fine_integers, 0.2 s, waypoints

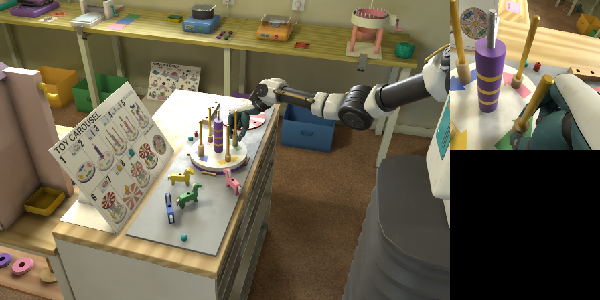R 577 -471 875, 11 35 -93, 94 -34 -2, 8, tips 15 29 124, 16 59 126, 7 44 69, -10 41 62, -21 40 56. Base. Camera 269 665 1652, 24 -78 -58, -96 -29 0
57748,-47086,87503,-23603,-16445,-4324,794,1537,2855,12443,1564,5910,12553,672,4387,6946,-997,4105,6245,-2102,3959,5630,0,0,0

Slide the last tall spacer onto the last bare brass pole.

57772,-47091,87521,-23539,-16483,-4184,573,1537,2955,12443,1564,5810,12553,666,4377,6923,-1015,4133,6242,-2061,3954,5615,-15,58,1
